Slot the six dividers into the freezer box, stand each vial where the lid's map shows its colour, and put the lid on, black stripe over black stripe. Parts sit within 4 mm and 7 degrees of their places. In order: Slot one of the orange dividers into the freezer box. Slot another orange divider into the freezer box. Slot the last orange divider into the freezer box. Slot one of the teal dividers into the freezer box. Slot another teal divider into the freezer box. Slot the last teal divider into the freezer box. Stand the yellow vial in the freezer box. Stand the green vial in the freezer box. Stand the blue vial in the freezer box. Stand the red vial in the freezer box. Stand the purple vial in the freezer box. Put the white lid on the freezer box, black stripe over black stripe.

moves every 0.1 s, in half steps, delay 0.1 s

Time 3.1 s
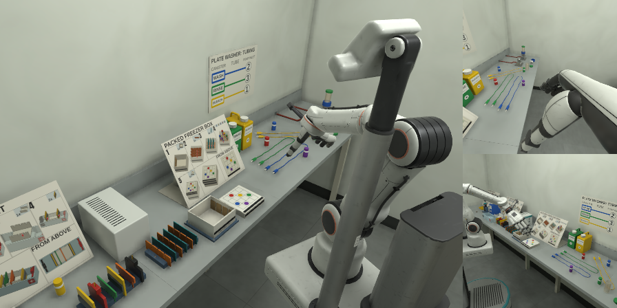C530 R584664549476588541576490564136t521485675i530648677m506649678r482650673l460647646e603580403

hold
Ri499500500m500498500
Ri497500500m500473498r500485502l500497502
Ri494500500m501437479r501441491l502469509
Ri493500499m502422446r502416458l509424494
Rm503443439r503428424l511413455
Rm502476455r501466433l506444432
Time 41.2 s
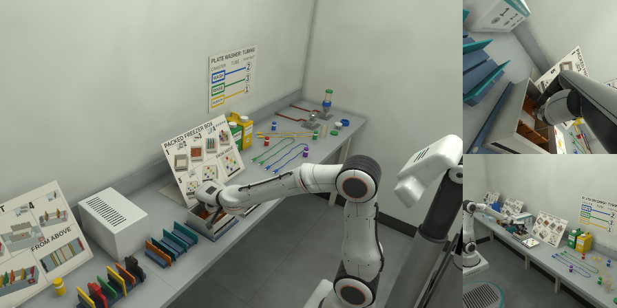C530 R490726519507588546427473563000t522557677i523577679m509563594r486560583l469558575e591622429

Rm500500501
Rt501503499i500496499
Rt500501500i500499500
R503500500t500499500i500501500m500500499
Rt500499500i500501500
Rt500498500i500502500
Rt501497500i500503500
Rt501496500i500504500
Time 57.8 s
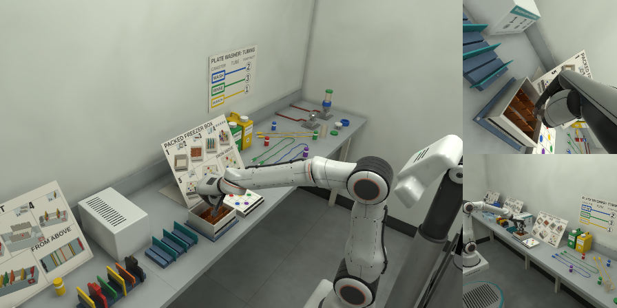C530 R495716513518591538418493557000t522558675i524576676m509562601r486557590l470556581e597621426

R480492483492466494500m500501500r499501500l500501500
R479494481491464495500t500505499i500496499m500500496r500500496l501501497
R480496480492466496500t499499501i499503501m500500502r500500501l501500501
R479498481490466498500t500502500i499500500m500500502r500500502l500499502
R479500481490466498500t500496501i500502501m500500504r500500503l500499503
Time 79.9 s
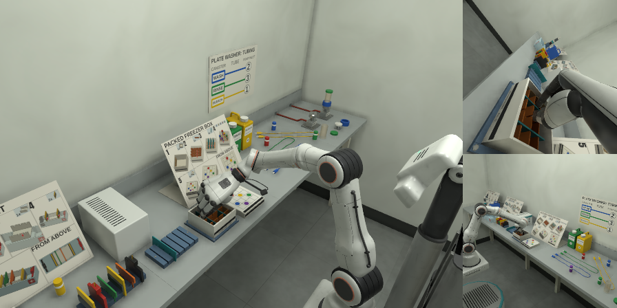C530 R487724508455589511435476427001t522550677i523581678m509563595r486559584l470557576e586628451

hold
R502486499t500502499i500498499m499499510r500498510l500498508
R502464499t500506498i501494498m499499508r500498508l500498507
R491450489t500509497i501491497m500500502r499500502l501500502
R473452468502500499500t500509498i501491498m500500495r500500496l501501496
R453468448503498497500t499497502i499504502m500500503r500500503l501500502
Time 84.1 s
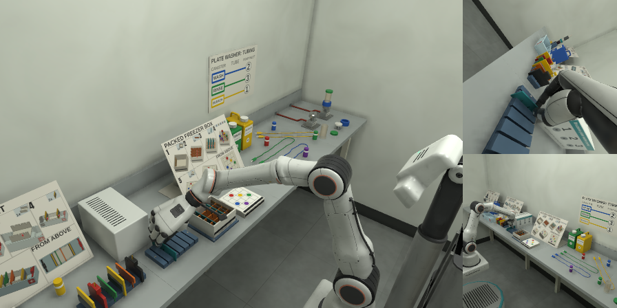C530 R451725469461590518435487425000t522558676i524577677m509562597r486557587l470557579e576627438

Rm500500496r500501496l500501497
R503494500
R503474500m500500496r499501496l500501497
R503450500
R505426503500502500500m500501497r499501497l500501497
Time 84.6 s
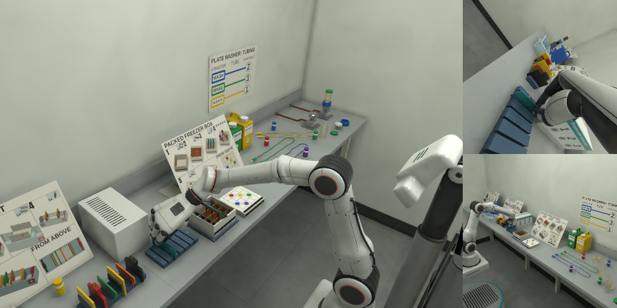C530 R451721469460590518435487425000t522558676i524577677m509562592r486558582l469558574e576627438

R513416513500504500500m500502498r500502498
R534426534500508500500
R556448557499510498500
R570470571499512498500
R574486576502512499500
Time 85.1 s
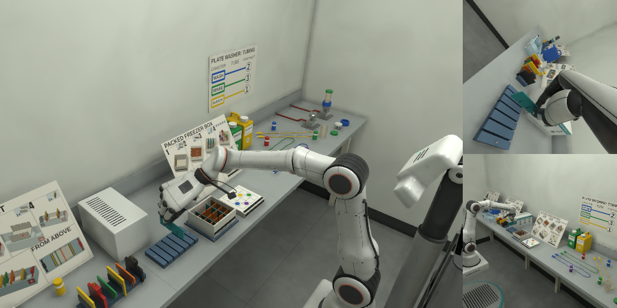C530 R459704478462590521431487429000t522558676i524577677m509564589r486560579l469559572e585624435

R574496576502512499500
R574500576500512497500
R574500579500512497500
R573500577500512497500
R570502571500512497500
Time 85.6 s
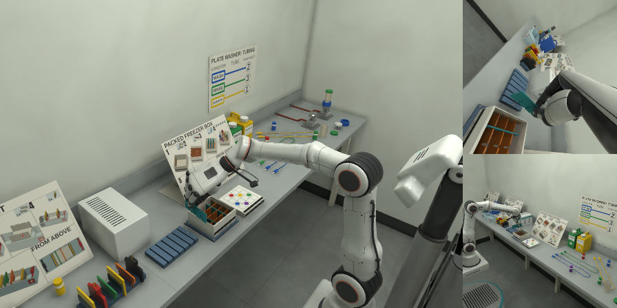C530 R479703499464590525423487437000t522558676i524577677m509564589r486560579l469559572e593622434

R564504564500510497500
R548512548500508497500
R531518534500506497500
R516514516
R507504505502502499500
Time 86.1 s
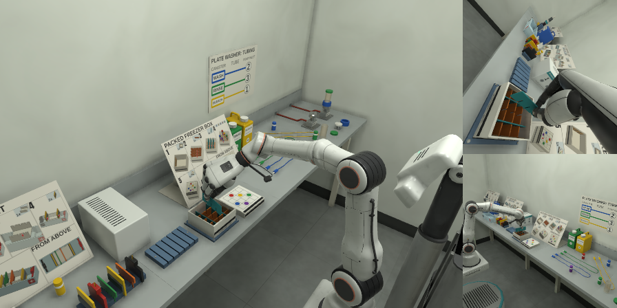C530 R492705513467590527419487443000t522558676i524577677m509564589r486560579l469559572e595622437

hold
hold
R500506500503502497500
R500514503503504497500
R500520503
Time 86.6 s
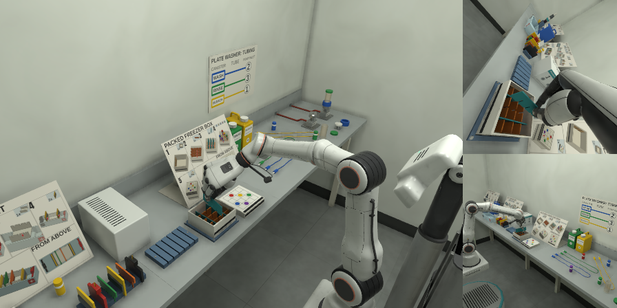C530 R492707513468590529418489444000t522558676i524577677m509564589r486560579l469559572e595622437

R501520502502498499500
R502518499500488500500
R502514499500476500500
R501510502500470500500
R500506500500468500500
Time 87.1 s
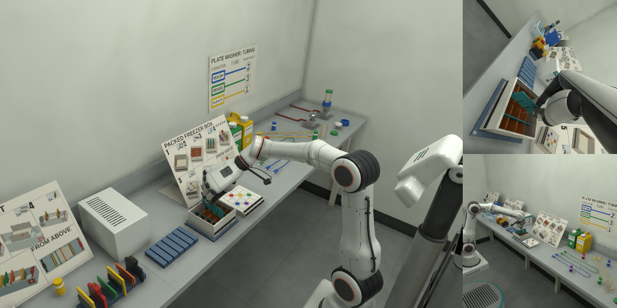C530 R492712513466590525425490435000t522558676i524577677m509564589r486560579l469559572e593623440

R500504500500480500500
hold
hold
hold
R502500499497498500500
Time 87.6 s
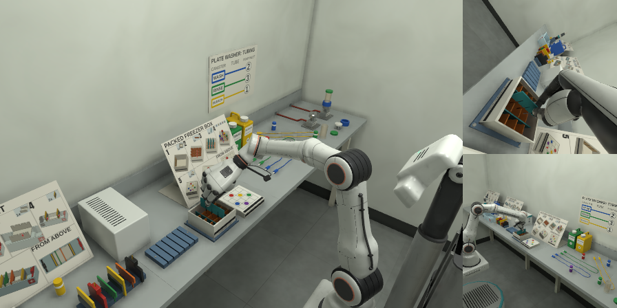C530 R491713513463590521433490426000t522558676i524577677m509564589r486560579l469559572e590625445

R500502500496498501500
R500508500
R502514499
R502520499
R502522499
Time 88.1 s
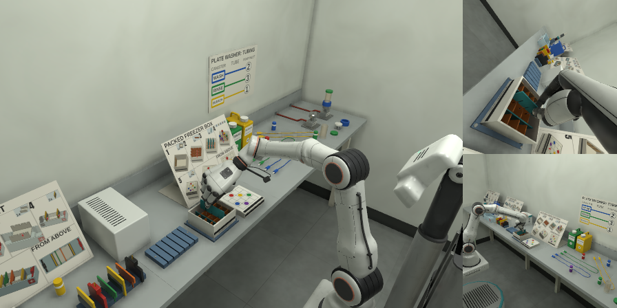C530 R491715513462591519434488426000t522558676i524577677m509564589r486560579l469559572e589626447

R502524499
R502524499
R502524499
R502524499
R502524499
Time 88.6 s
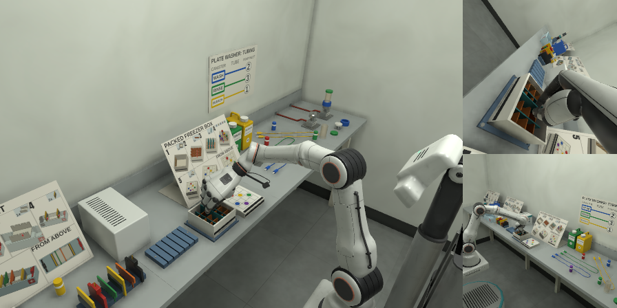C530 R491722513462591519434488426000t522558676i524577677m509564589r486560579l469559572e588627449

R502518499
R502510499
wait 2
Rt501504499i500496499
Rt501500500i500499500
Rt500499500i500501500
Rt500498500i500502500
hold
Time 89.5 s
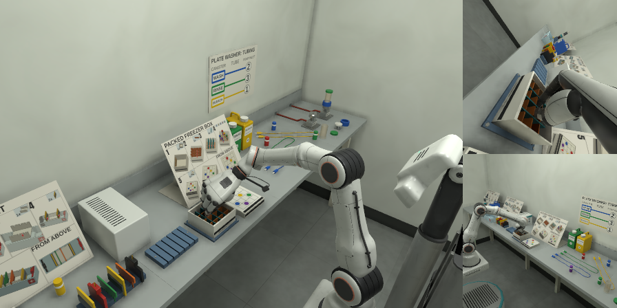C530 R491725513462591519434488426000t521557676i523578678m509564589r486560579l469559572e587627450

hold
Rt501499500
hold
Rt501499500
Ri500499500
R503496500t501499500
hold
R502494499
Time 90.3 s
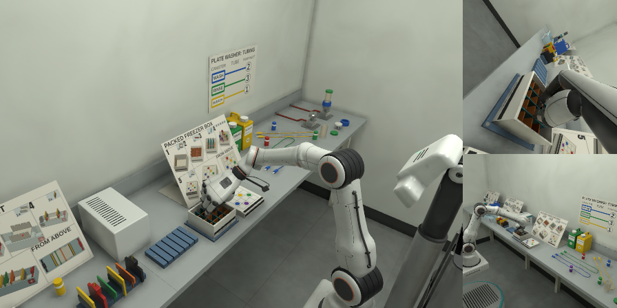C530 R491726513462591519434488426000t521555676i524579678m509564589r486560579l469559572e587628450

Rt501499500
Rr501500500l499500500
Rt501500500
hold
R502486499t500494501i499505500m500499502r499499502l501500502
R502464499t500485501i498512500m500500503r499496504l502497504
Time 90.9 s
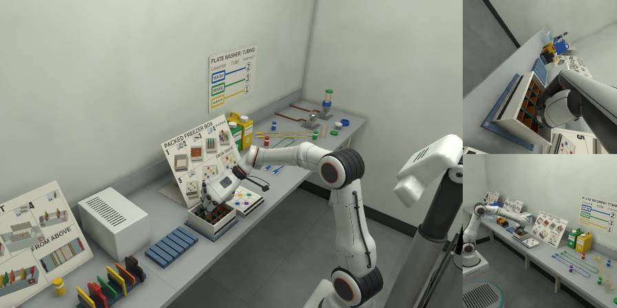C530 R491725513462591519434488426000t522554676i524578678m509564589r487560579l468559572e587627450

R500438497501498502500t499481500i498518500m500498510r499498508l502497508
R497416497t500485500i499516500m500499506r500499506l501499504
R488408489502498499500i499510500m500499510r500500504l500499503
R472406479503498497500t500497500m500500507r500501505l500500502
R455412468503498497500m500500507
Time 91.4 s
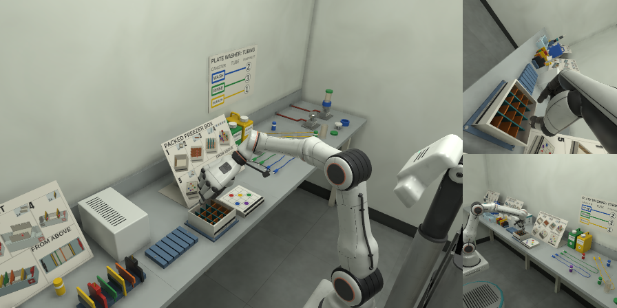C530 R489706512462590520435489425025t522534677i522599678m509562600r486557587l469556579e590625445

R438424458502496499500r499501504l501500502
R429440450r500500503l501500502
R424452446503498500500r500499502l501500502
R420464445504498502500r500499502l500500503
R416474443503496503500
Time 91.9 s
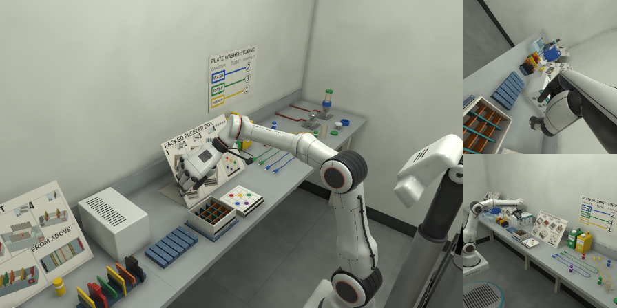C530 R471689500464591521436493423025t521534676i521599678m509562605r486558593l470556582e586625442

R417482442501496502500
R418486443501496502500
R426490450503498503500
R437494456501498504500
R457498471501498504500
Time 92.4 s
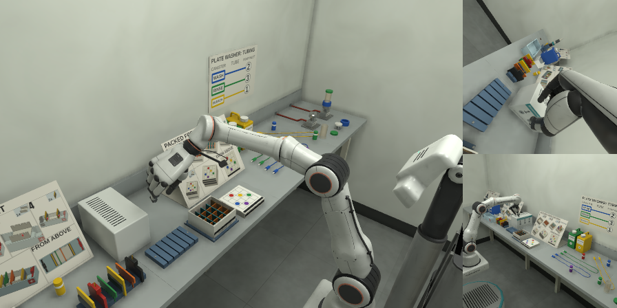C530 R449685485464591522438495421025t521534676i521599678m509562605r486557594l469556584e575629442

R483500489
hold
hold
hold
hold
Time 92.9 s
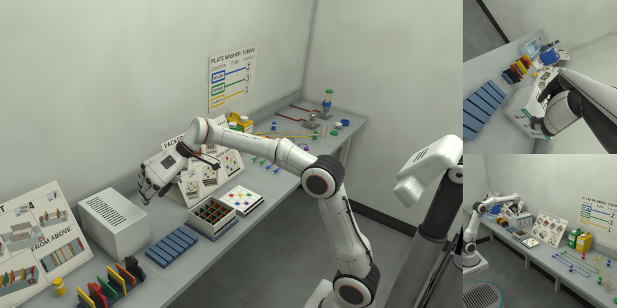C530 R444685482463590522439494421025t521534676i521599678m509562605r486557594l469556584e572630442

hold
R504498502
hold
hold
hold
B503503500
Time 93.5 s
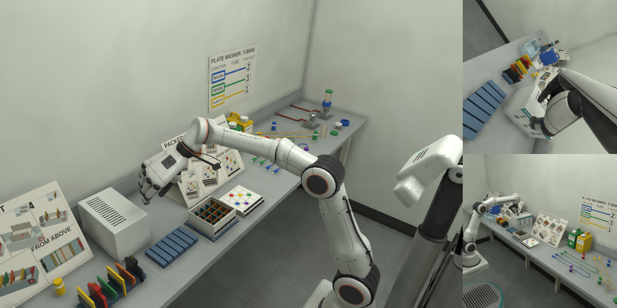C530 R445685482463590522439494421025t521534676i521599678m509562605r486557594l469556584e573630442

B510513500
B520525500
B528535500
B532540500
B530539500
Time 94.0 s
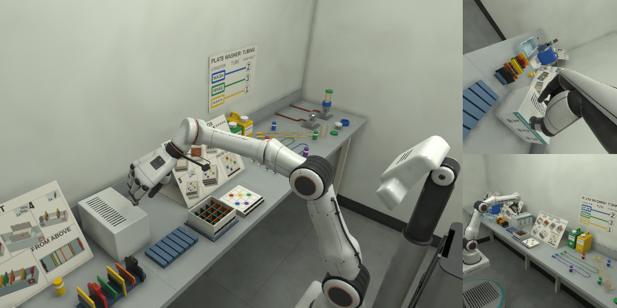C530 R433685480462590522439494421025t521534676i521599678m509562605r486557594l469556584e561630439

B524532500
B516520500
hold
hold
hold
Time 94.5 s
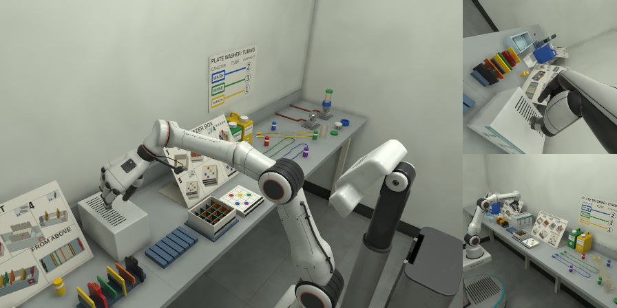C530 R415685475463590522439494421025t521534676i521599678m509562605r486557594l469556584e543630435

hold
hold
hold
hold
R489498481
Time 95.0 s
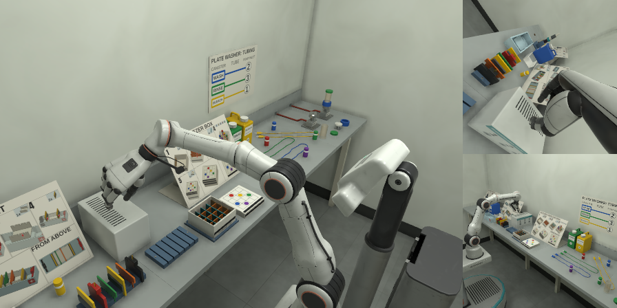C530 R416685476463590522439494421025t521534676i521599678m509562605r486557594l469556584e544630435

R472498458
R457498437503498500500
R451498423503496500500
R445500416503496500500
R442504413503498500500
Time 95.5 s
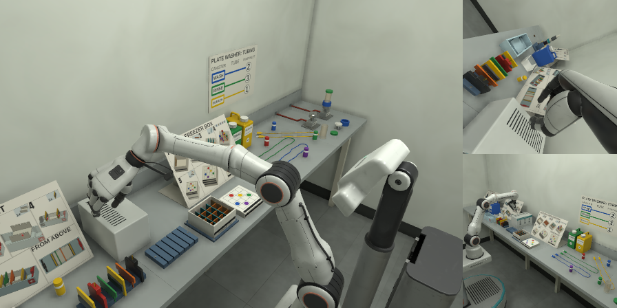C530 R407685463463590522440495420025t521534676i521599678m509562605r486557594l469556584e540631432

R442508413501498502500
R442514413501496502500
R442522415501496502500
R445532419503496503500
R450548425503496503500
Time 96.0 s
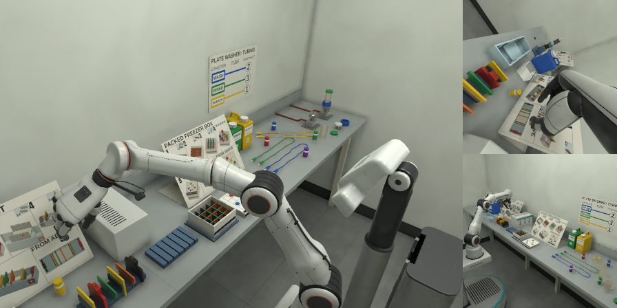C530 R390689440464590524442498419025t521534676i521599678m509562605r486557594l469556584e529636427

R458560434
R466570450501498502500
R479574466501496502500
R490566482
R498554494500498503500
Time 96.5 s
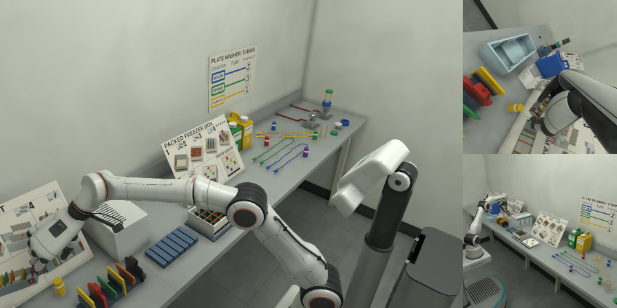C530 R379706424464590525444500417025t521534676i521599678m509562605r486557594l469556584e519642422

R501528502
hold
hold
hold
R503498500
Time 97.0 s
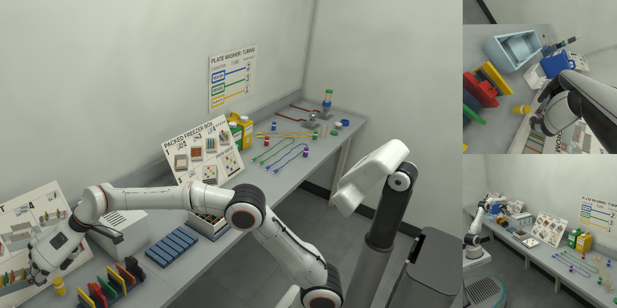C530 R378714423463590524445500417025t521534676i521599678m509562605r486557594l469556584e519643422

hold
R506506500
R507520502
R507528502501500502500i500501500
R504528499t500504500i500497500m500500499r500500498l501500499
R504524499t500502500i500499500m499500500r500500499l501499500
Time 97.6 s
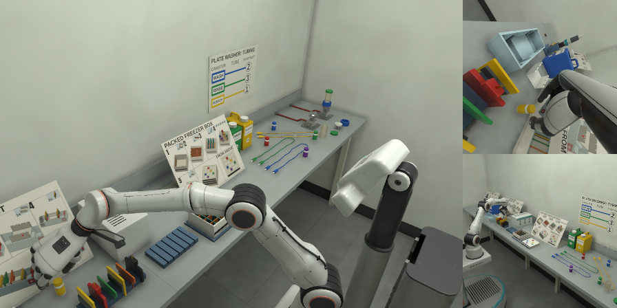C530 R379719423463589525445500417026t521534676i521600678m509562605r486557594l469556584e519643422

R503518500t500504500i500496500r500499500
R503512500t500503500i500496500r500500501l500500501
Rm500500501
Rt500501500i500499500
Rt500505499i500495499m500500498r500501498l501500498
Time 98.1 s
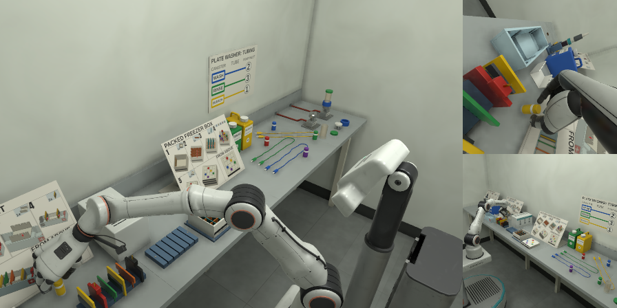C530 R379723423462589525445500417018t522539676i522595678m509561605r486557594l470556584e519643422

Rt500503500i500496500m500501500r500500499l501500500
Rm500500501r500500501
Rt499502501i499497501r500500501
Rt500503500i500496500m500500501
Rt500504500i500495500
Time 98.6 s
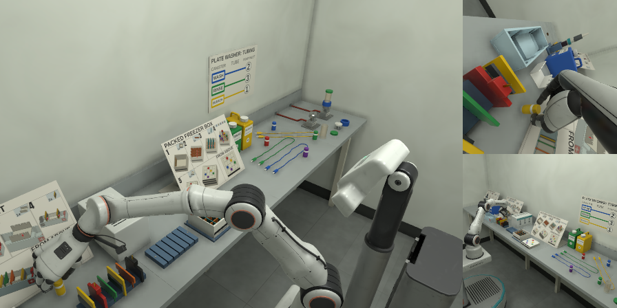C530 R379723423462589525445500417012t521542677i522591678m509561605r486557594l470556584e519643422

Rt500504500i501494500
Rt500504500i500495500
Rt500502499i500497499m500500499r500500499
Rt501506498i501494498m500500496r500500496l500500497
Rt501510497i502491497m500499495l501500496
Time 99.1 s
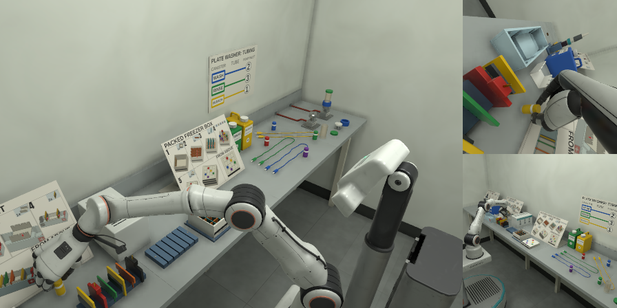C530 R379723423462589525445500417009t521544677i522587679m509562605r486557594l470556584e519643422

Ri501492497m500500495r500500496
Rt501511497i501490497m500500495r500500496l501501496
Rm500500495r500500496
Rm500500496r500500496l500501497
Rm500500496r500501496l500501497
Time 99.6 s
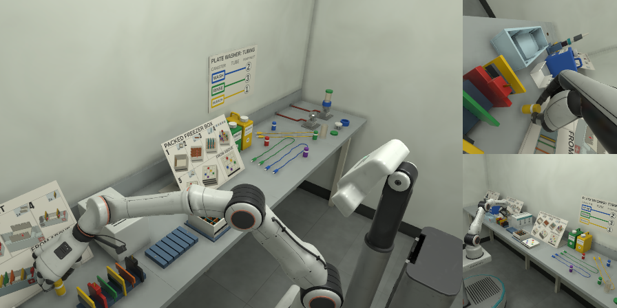C530 R379723423462589525445500417007t522545676i522586678m509562597r486557587l470557578e519643422

Rm500500496r500501496l500501497
hold
R503496500m500500496r499501497l500501497
hold
Rm500501497r499502498l500501498
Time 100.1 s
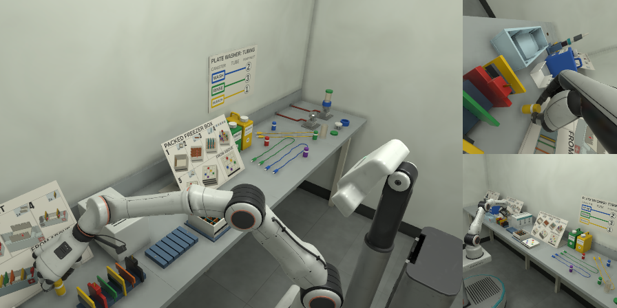C530 R379723423462589525445500417007t522546676i522587678m509562592r486558582l469558574e519643422

hold
hold
R503472500m500501499r500502498
R506446500
R512420498500502500500
R520412493
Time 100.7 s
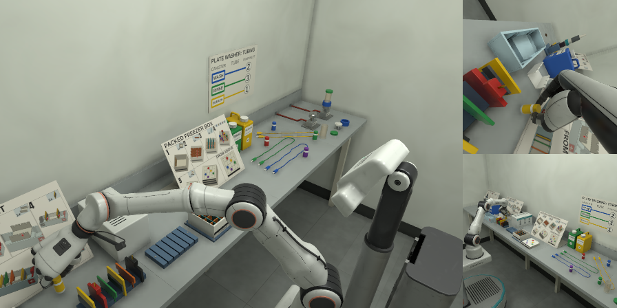C530 R379717423462589525445500417008t522546676i522587678m509564589r486561580l469559572e520642422

R537406485500502500500
R553412479
R572426471500504500500
R584444466
R590460461500502497500
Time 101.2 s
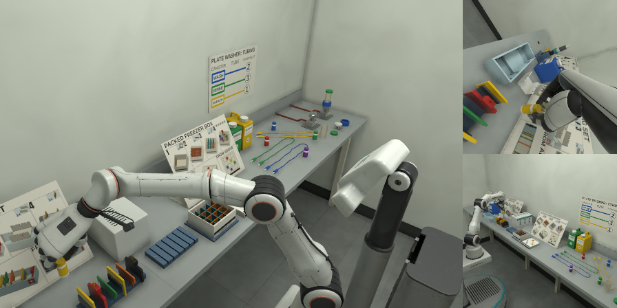C530 R390695419462589526443499418008t522546676i522587678m509564589r486561579l469559572e533632419

R588474465500502497500
R578488468500502497500
R565494474
R537498485
R515500496
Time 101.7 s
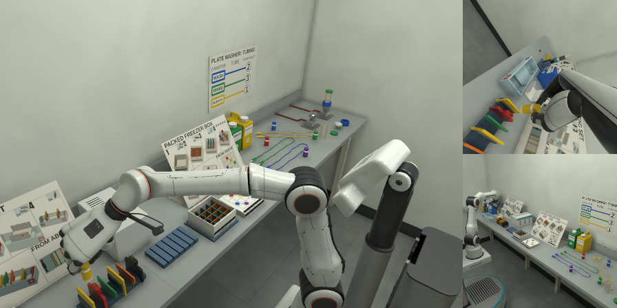C530 R412688410463589527441500419008t522546676i522587678m509564589r486561579l469559572e555623415

hold
hold
hold
hold
B500498500
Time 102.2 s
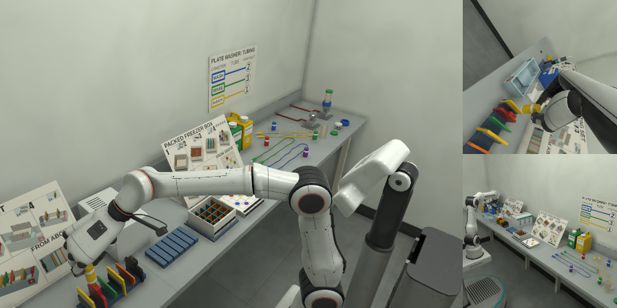C530 R413689409464589527441500419008t522546676i522587678m509564589r486561579l469559572e556623415

B501493500
B502485500
B503477500
B504470500
B506464500
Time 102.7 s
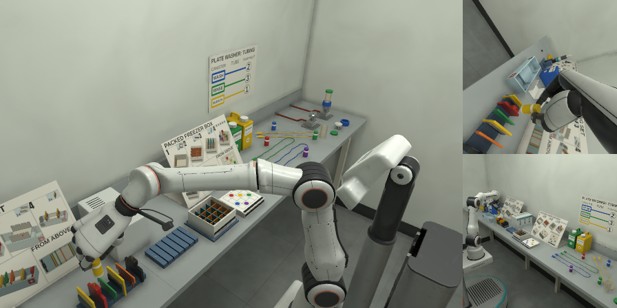C530 R417688416464589527441500419008t522546676i522587678m509564589r486561579l469559572e559623420

B507456499
B507451499
B507444500
B508440500
B509436499
